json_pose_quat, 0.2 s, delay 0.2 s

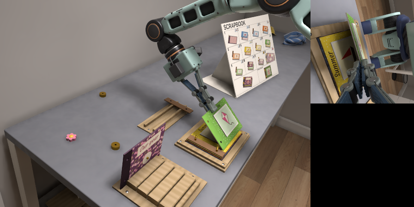R 452 -72 104, -76 0 -64, -64 -1 76, 1. Camera 223 599 519, 45 -72 -53, -80 -59 11
{"arm": {"position": [0.452, -0.072, 0.104], "rotation": [0.297, 0.644, -0.638, -0.299], "gripper": 0.001}}

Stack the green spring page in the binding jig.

{"arm": {"position": [0.451, -0.072, 0.107], "rotation": [0.296, 0.644, -0.639, -0.299], "gripper": 0.016}}
